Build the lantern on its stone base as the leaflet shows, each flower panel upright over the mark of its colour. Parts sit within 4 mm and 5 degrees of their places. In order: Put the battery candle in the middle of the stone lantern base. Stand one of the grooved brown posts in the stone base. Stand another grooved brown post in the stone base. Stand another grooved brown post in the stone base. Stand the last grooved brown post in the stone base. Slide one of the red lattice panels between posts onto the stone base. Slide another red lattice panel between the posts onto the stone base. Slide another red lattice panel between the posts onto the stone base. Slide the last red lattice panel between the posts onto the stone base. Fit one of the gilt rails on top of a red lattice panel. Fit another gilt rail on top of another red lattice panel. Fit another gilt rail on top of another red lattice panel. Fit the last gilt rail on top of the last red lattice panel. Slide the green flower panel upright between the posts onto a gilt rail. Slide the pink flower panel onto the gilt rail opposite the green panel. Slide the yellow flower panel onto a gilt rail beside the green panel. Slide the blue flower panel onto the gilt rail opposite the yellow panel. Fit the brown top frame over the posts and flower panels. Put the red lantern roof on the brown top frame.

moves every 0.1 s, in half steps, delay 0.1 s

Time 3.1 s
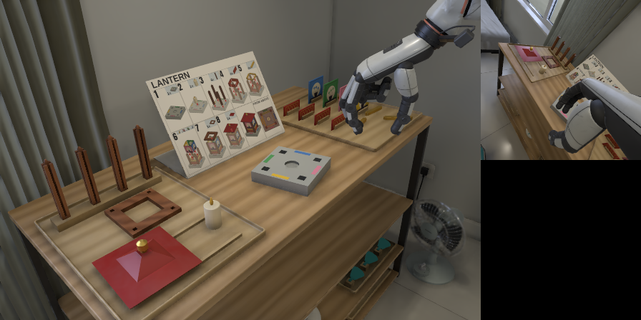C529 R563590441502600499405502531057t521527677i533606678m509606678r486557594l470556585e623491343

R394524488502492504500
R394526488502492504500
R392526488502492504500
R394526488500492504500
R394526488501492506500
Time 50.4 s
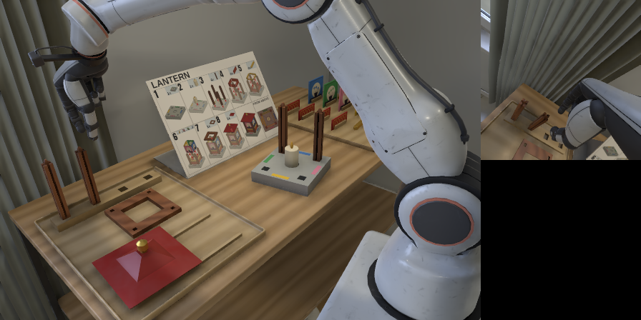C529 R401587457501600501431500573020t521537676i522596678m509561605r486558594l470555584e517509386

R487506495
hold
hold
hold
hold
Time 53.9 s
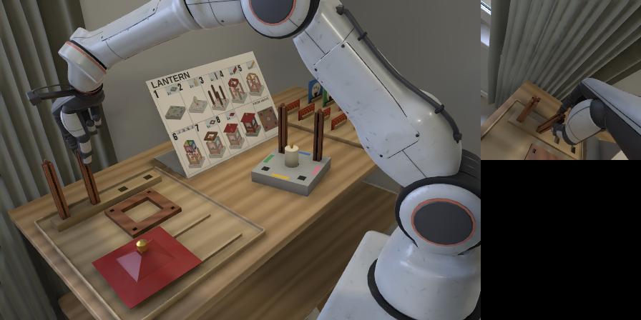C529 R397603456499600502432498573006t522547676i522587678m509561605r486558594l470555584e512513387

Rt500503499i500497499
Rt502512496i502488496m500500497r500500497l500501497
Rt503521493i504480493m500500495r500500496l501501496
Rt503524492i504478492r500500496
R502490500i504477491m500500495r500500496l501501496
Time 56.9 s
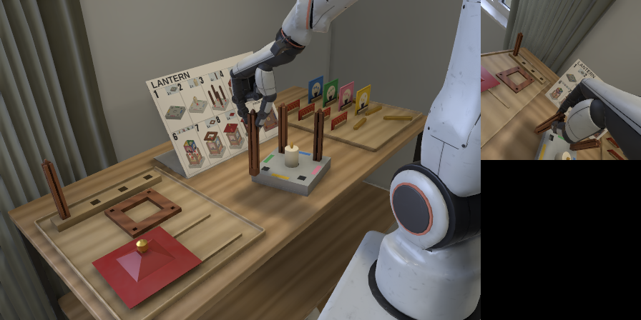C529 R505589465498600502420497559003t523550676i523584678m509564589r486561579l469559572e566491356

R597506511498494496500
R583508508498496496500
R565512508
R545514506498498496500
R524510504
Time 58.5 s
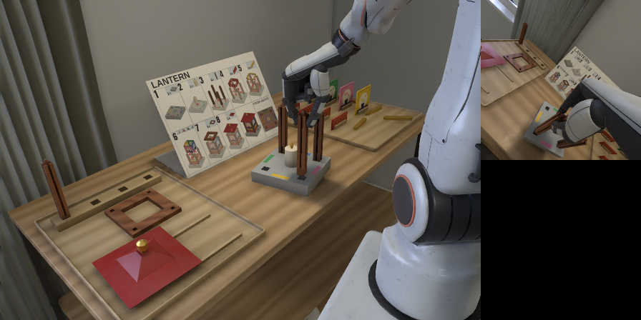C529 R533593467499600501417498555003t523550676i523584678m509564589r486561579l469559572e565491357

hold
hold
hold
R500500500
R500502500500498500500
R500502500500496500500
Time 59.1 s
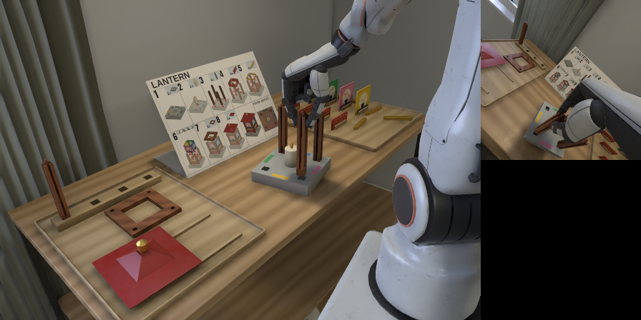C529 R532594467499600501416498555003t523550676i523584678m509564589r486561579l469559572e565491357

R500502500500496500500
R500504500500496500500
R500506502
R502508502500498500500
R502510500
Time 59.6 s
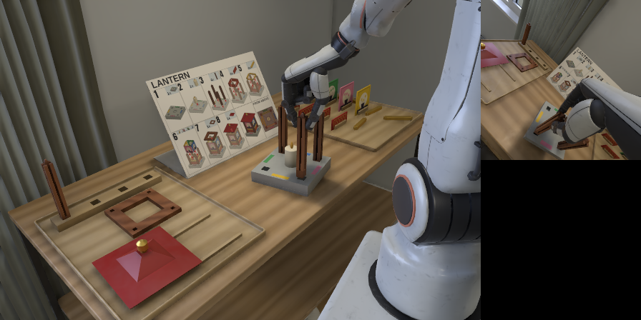C529 R532595468499600501415498552003t523550676i523584678m509564589r486561579l469559572e565491359

R500512498
R500512498
R500510498
R500510500
R500510500
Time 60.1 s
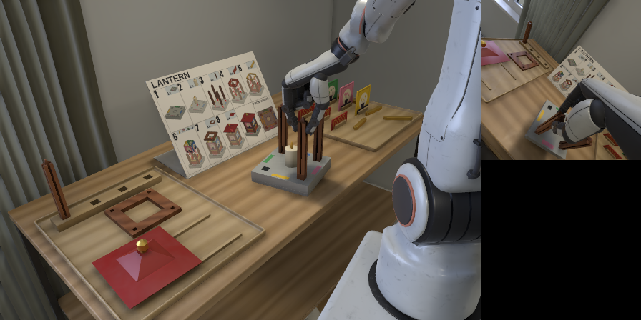C529 R532598468499600501415499552003t523550676i523584678m509564589r486561579l469559572e565491361

R500510498
R500510498502500500500
R500510500
R500510500
R500510500
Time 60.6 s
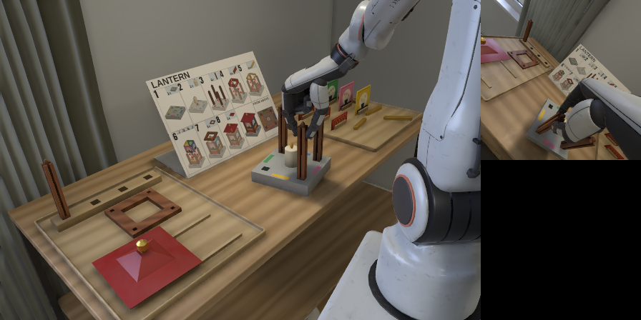C529 R532602468499600502415498552003t523550676i523584678m509564589r486561579l469559572e565491362

R500508498
R500504498t501523492
R500498500
hold
R500500500
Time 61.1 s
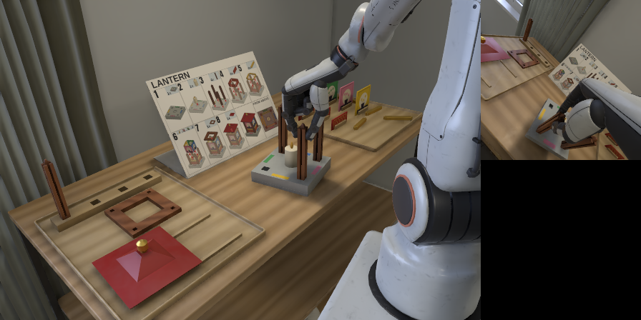C529 R532602468499600502415498552003t522550676i523584678m509564589r486561579l469559572e565491363

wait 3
Rt501514496i502486496
Rt500502499i500498499
Rt500499500i500501500
Rt500498500i500501500
Rt500498500i500501500
Rt500498500i500502500
Rt500492500i499508500m500498504r500498503l501498503
Rt500491500i499508500m500497506r500499505l500498505
Rt499493500m500498511r500496507l501497509
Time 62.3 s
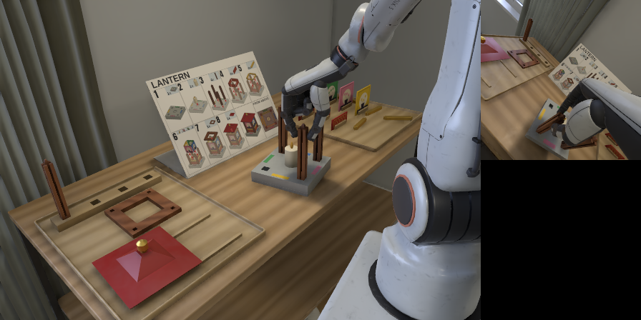C529 R532602468499600502415498552015t522541676i522593678m509562593r486559582l469558575e565491363

Rm500501507r500498508
Rm500500505r500500506l501500503
Rm499500503r500500506l501500502
R500494500m499499505r500500503l500500502
R500484498m500500503r500500503l501499503
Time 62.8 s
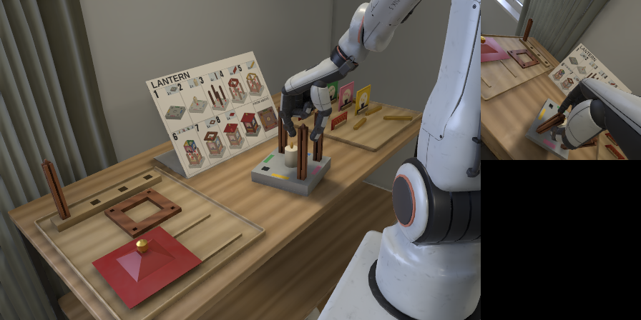C529 R532602468499600502415498552019t521538676i522595678m509561602r486557592l470556582e565491362

R500468498m500501503r500500502
R498450498m500501502l501500502
R489436495
R473430486500502500500
R454432476
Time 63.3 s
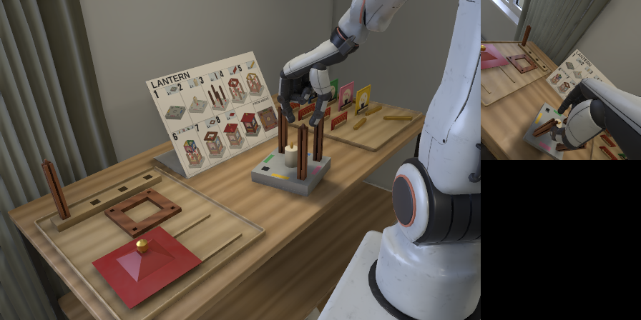C529 R530588467499600502415498553020t521538676i522595678m509562605r486557594l470556585e565491355

R430442464498504500500
R416456462498506500500
R406466460500506500500
R404476461500506502500
R402484463500506502500
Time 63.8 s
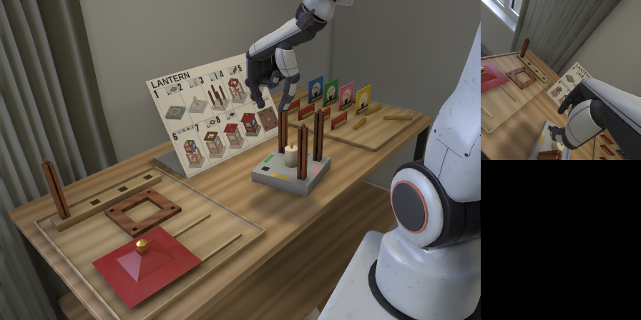C529 R507577457500600502418499557020t521538676i522595678m509562605r486557594l470556585e570492345

R398490465500504502500
R399494467500504502500
R397498469500506502500
R397500473500506504500
R395504476500504504500
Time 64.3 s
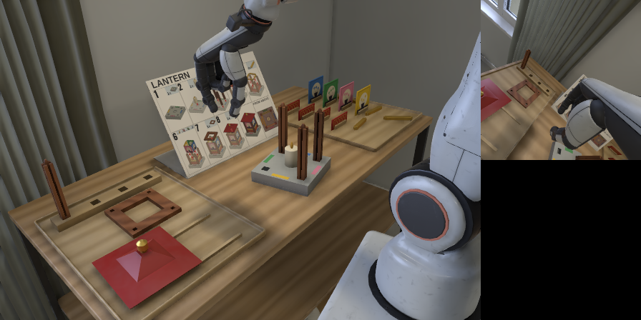C529 R482575449501600502421500561020t521538676i522595678m509562605r486557594l470556585e572492350

R395506478500504504500
R396506479500504502500
R396508481500504502500
R394510486500506504500
R394512488500506504500
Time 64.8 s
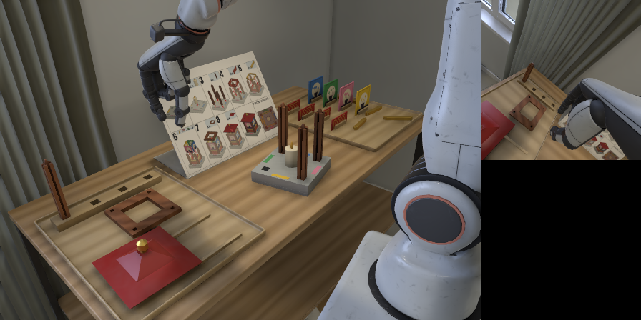C529 R450577443500600502424499565020t521538676i522595678m509562605r486557594l470556585e559491364

R397512489500504502500
R395514490500504502500
R395514492500504502500
R397516495500504504500
R397516497500504504500
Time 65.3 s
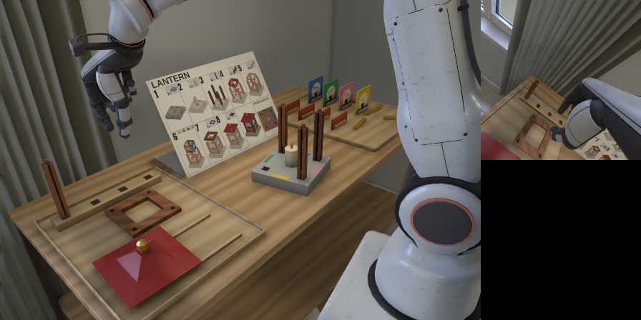C529 R421580441500600501427499569020t521538676i522595678m509562605r486557594l470556585e538496374

R395518498500506502500
R398518499
R402520501502504504500
R410518504502504504500
R422520503
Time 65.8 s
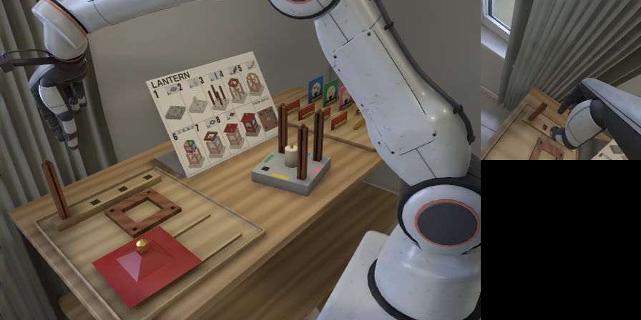C529 R395584441500600501430499572020t521538676i522595678m509562605r486557594l470556585e519506379

R442518503500502502500
R462516503
R476512506
R492508505
R500502502
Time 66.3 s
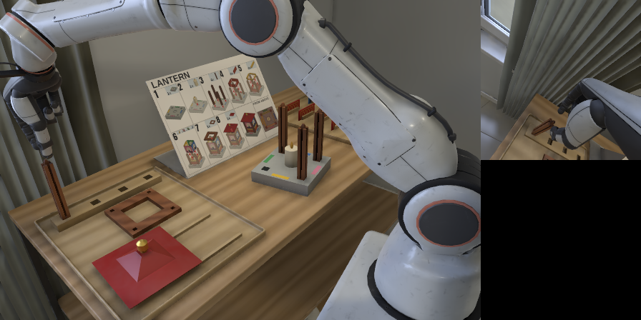C529 R382589441500600501431499573020t521538676i522595678m509562605r486557594l470556585e505518383

hold
hold
hold
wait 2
R506496501
hold
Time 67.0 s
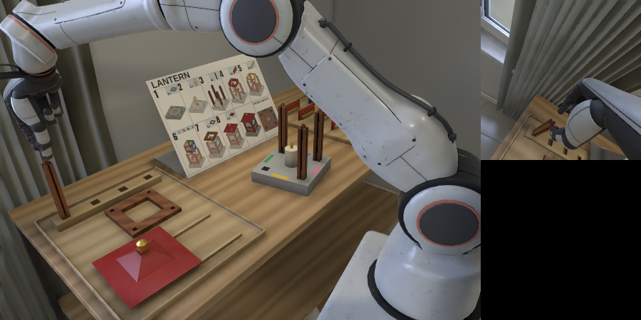C529 R382589442500600501431499573020t521538676i522595678m509562605r486557594l470556585e505517383

R504496502
R502498502500502500500
hold
hold
R504512500
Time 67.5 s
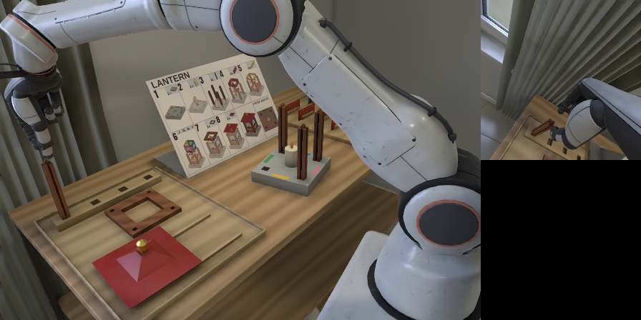C529 R382589442500600501432499573020t521538676i522595678m509562605r486557594l470556585e505517383

R502532500
R502548500
R502552500500500502500
R504544500
R504534500
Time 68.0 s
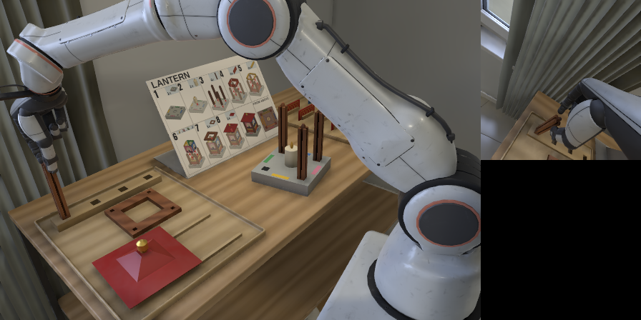C529 R382599442499600501432498573020t521538676i522595678m509562605r486557594l470556585e505518383

R502518500
hold
hold
hold
R504498502
hold
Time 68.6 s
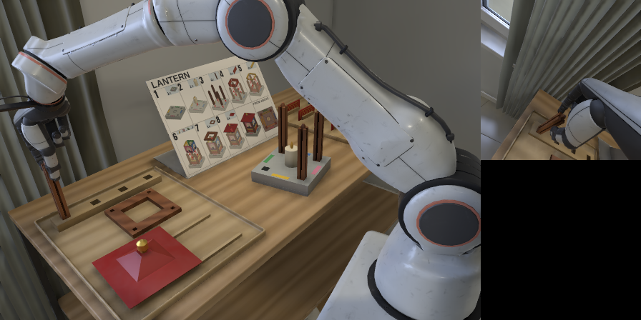C529 R382603442499600502432498573020t521538676i522595678m509562605r486557594l470556585e504519383

hold
R502498500
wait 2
Rt500504500i500495500
hold
Rt500504500i500495500
Rt500504500i500494500
Ri500494500
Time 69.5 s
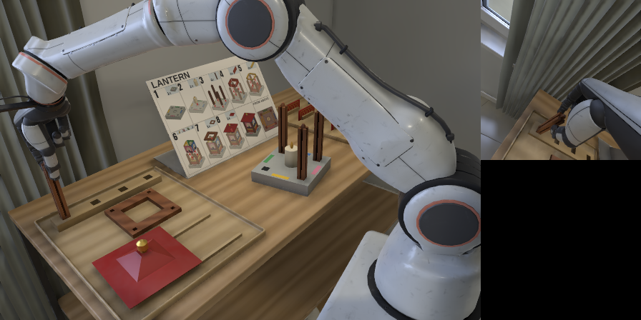C529 R382603442499600501432498573014t521541676i522591678m509562605r486557594l470556585e504519383

Rt500503500i500494500
Rt500504500i501494500
Ri501494500
Rt500501500i500497499
Rt501510497i502488496m500500497r500500497l500500498
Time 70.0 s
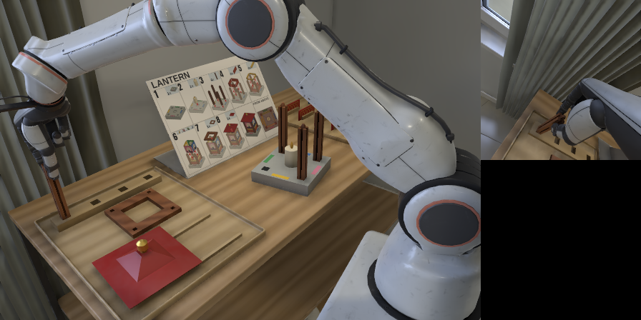C529 R382603442499600502432498573006t522545677i523583679m509562605r486557594l470556585e504519383

Rt502520493i503480492m500499495r500500496l501500496
Rt502525491i504477490r500500496
R504492500t502524492m500500495r500500496l501501496
R504480500t502524492i504476491m500500495r500500496l501501496
R502468500r500500496
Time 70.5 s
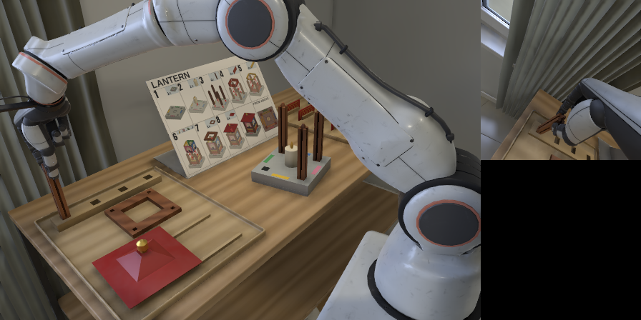C529 R382602442499600502432498573003t521547676i523581678m509562599r486557589l470556580e504518383

R502460502i504477491m500500496r500501496l500501497
R512458503m500500496r500501496l500501497
R531468509500498500500
R550476516500496500500m500500496r499501496l500501497
R570484524
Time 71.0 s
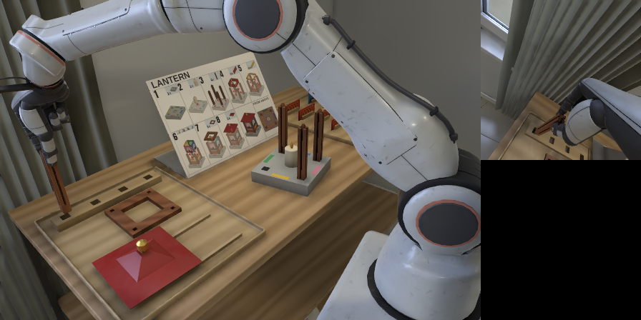C529 R385594443499600502431498573003t521546676i523581678m509562594r486558583l470558575e508515382

R585484528498496500500m500501497r499501497l500501498
R597486533498494498500m500502498r500502498l500501499
R604488535500494498500
R605490532500494498500
R608490534498494498500t503525492m500500499r499502499
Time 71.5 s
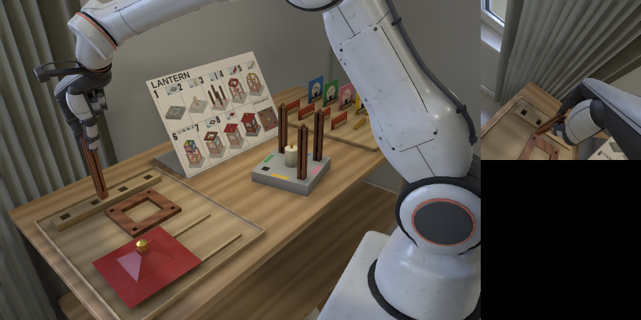C529 R408591450499600502428498569004t521546676i523581678m509564590r486560580l469559572e525503381

R606492534498494498500
R608494536500494498500
R606494534500494498500
R606496534500494498500
R606498534498496498500
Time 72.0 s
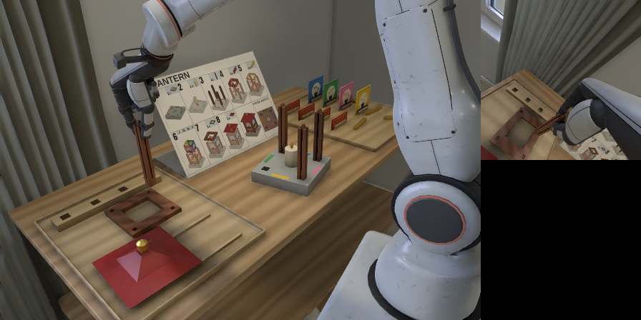C529 R437589459498600502424498565004t521547676i523581678m509564589r485561579l469560572e543495378

R606496534498496498500
R604496535500494498500
R606498534500494498500
R606500534500494498500
R606500534500494498500
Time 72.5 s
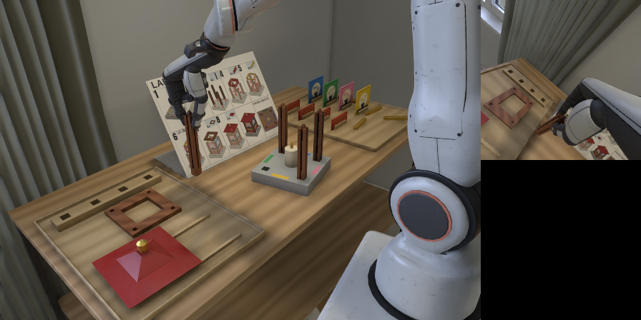C529 R465589468498600502421497561004t521547676i523581678m509564589r485561579l469560572e555492373

R604502535500494498500
R604504535498494496500
R601504533498494496500
R593506530500494498500
R583508527500496498500
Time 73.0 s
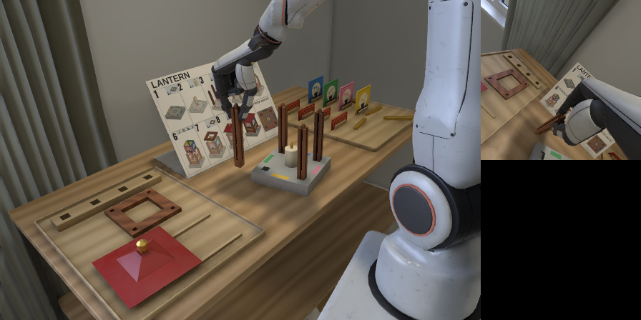C529 R496590478498600502417498555004t521547676i523581678m509564589r485561579l469560572e561492371

R564510520
R541512514498498496500
R527512510
R510506503500498498500
hold
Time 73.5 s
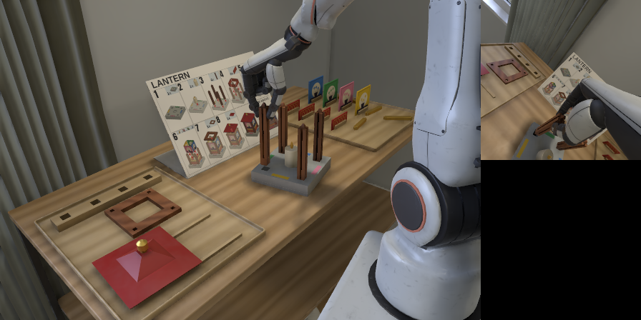C529 R509593482499600501416499554004t521547676i523581678m509564589r485561579l469560572e562492374

R500498498
hold
hold
hold
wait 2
R498500496
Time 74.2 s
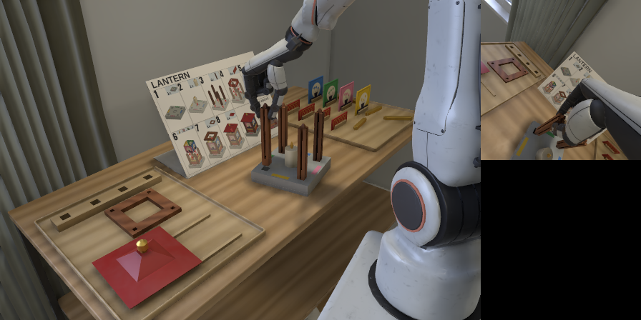C529 R509593482500600501415499553004t521547676i523581678m509564589r485561579l469560572e562492374

hold
hold
hold
hold
R500502500500502500500
R498504502500504500500
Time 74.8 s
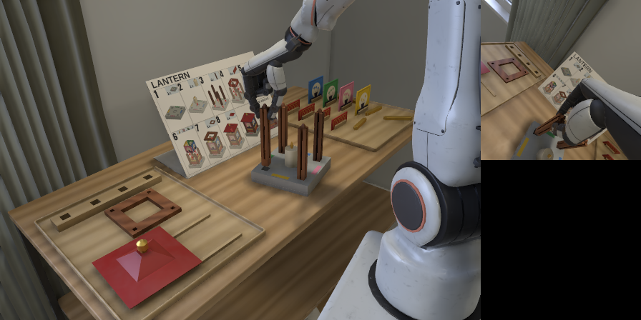C529 R509593482500600501415499553004t521547676i523581678m509564589r485561579l469560572e562492374

R496504500498504500500t504525492i504478491
R496504500
R498506500500504500500
R498506500
R498508500
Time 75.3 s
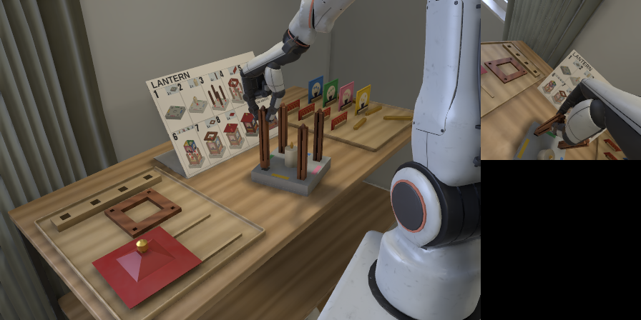C529 R508595483500600500417500556004t522547676i523581678m509564589r485561579l469560572e561492375

R500508500
R502510498
R502510498
R500510500
R500508500
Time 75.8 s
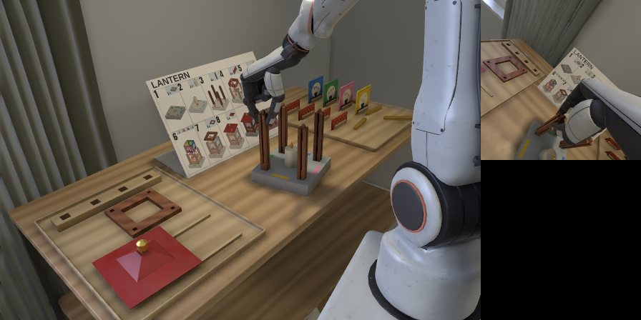C529 R508598483500600501417499556004t522547676i523581678m509564589r485561579l469560572e561492376

R500508498
R500508498
R500510498
R500510498
R502508498
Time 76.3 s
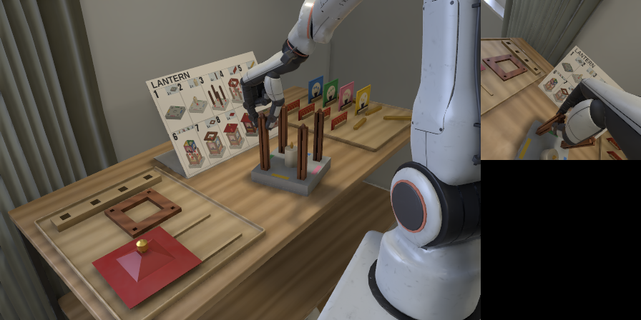C529 R508601483500600500417500556004t522547676i523581678m509564589r485561579l469560572e560493377

R502508500
R500510500
R500508498
R502498498
hold
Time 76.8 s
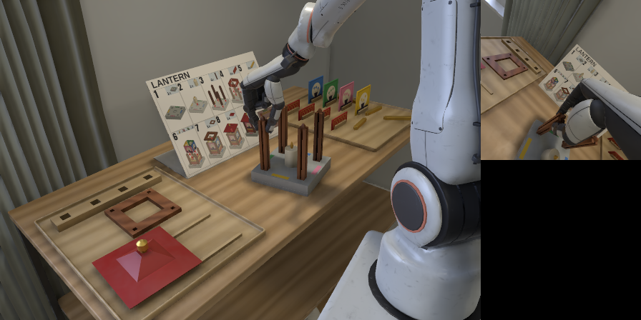C529 R508602483500600501417499556004t522547676i523581678m509564589r485561579l469560572e560493378

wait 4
Rt502516495i502485495
Rt501504499i501496499
Rt500499500i500501500
Rt500499500i500501500
Rt500498500i500502500
Rt500498500
Rt500493500i499509499m500500503r500499502l500499502
Rt500491500i499511499m500496506r501495505l501497507
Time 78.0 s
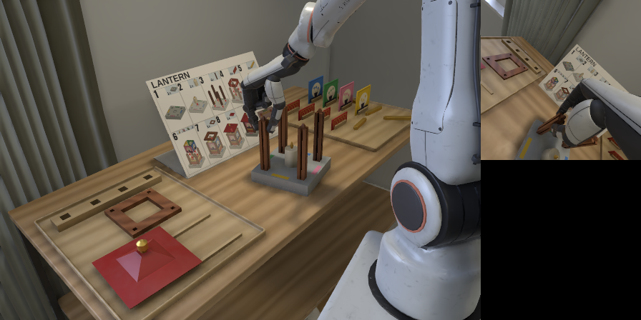C529 R508602483500600500417499556011t522542676i523586678m509564590r485561580l469559573e560493378

Rt500494500i499509500m500500508r500499507l501498505
Rt500499500m500497508r500499505l501498507
R500496500m499501510r500502506l501499506
R500484500r500501505
R500468498r500500503
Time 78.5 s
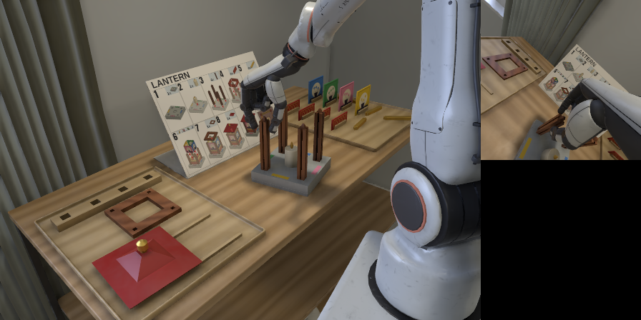C529 R508601483499600500417499557019t522538676i522595678m509561603r486559590l470556583e560493378

R500452498m500500502r500499502l501499502
R500442498m500500501r500499502
R500438498r500499502l500500501
R500440498r500499502
R500454500
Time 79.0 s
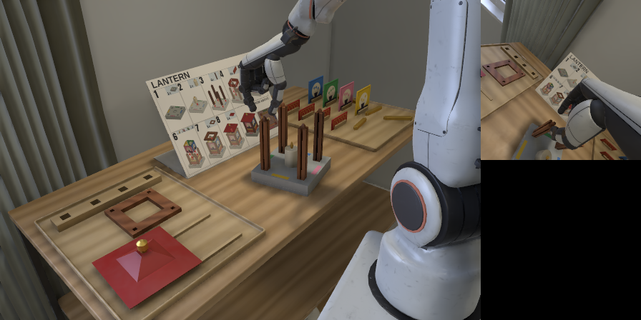C529 R508586483499600501418499557019t522538676i522595678m509562605r486558593l470555585e562492372

R502468500
R502484500i499500500
hold
hold
hold
Ri500501500
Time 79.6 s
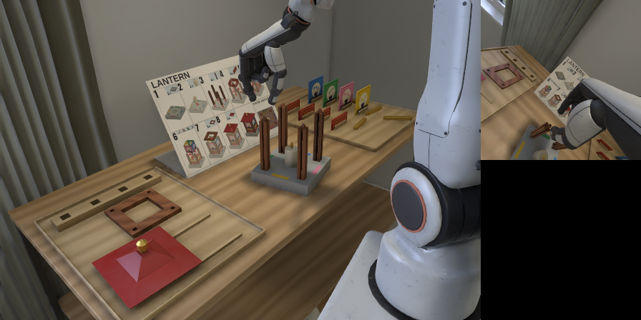C529 R508582483500600501418499557020t522538676i521596678m509562605r486557593l469556585e562491371

Rt499492502i501510502m500500510
Rt499475503i503526503m498509536
Rt500462502i508539501m498544563
Rt501461498i508537497m496572558
Rt501471496i508523497m499569535
Rt500483496i505513497m504539509
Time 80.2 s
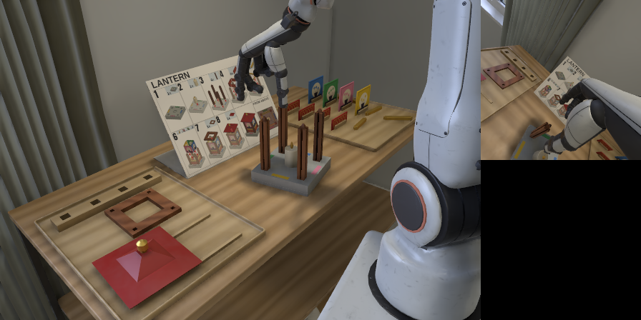C529 R508582483500600500418499557110t521496678i530639679m505616675r486557593l469556585e562491371

Ri503506499m504522501
hold
hold
B499497500
B498488500
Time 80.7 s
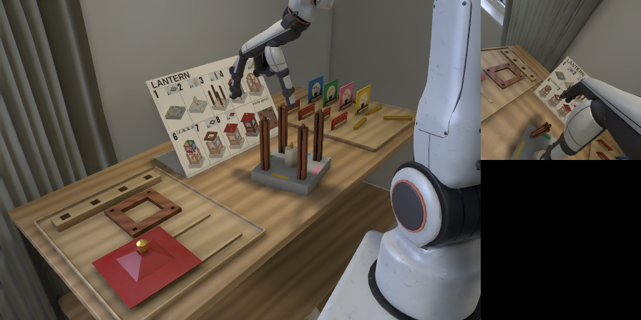C529 R508582483500600501418499557136t521484675i533648677m509649678r486557593l469556585e562491371

B496474500
B493460500
R504500504 B491450499
B490445499
B489443500
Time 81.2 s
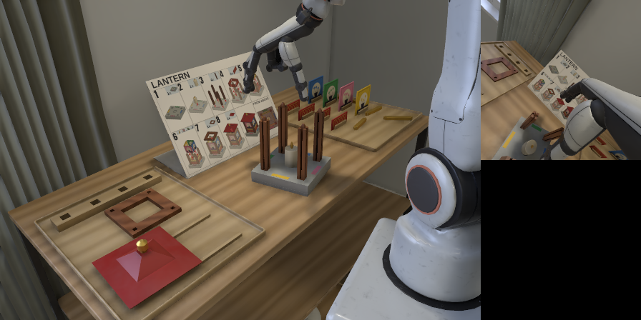C529 R522582497500600501418499557136t521484675i533648677m509649678r486557593l469556585e578491387

B490444500
B491449499
B493458499
B494470500
B497485500
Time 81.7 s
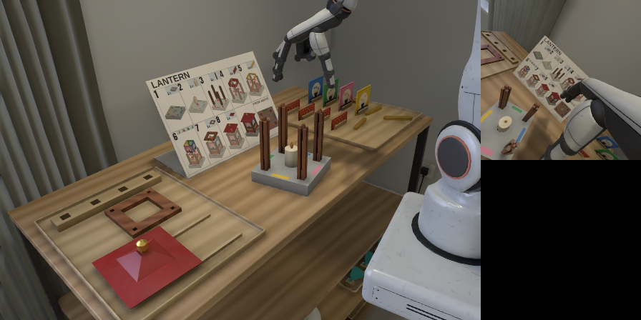C529 R541582516499600500418499557136t521484675i533648677m509649678r486557593l469556585e594491403

hold
hold
hold
hold
hold
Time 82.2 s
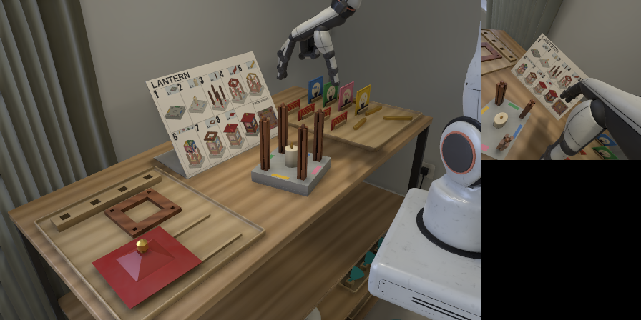C529 R543582518500600500418499557136t521484675i533648677m509649678r486557593l469556585e596491406

hold
hold
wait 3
R507506507t500509502i500494501m500497500
R516514517500502500500t500514502i500488501m500491500
R525524528502504500500t500516501i500486500m500489499
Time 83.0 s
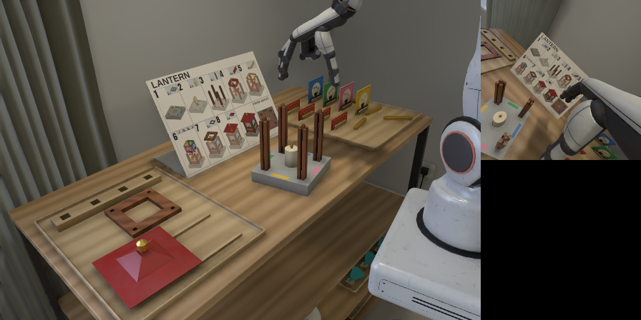C529 R544584520500600500418500557130t521492677i533641678m509646678r486557593l469556585e596492408

R532534537502506502500t500511500i500489500m500489500
R540546546502508502500t500510500i500489500m500488500
R550554558504508502500t500512500i500487500m500488500
R552560561504508500500t500513500i500488500m500488500
R554562563504508500500t500510500i500488500m500488500
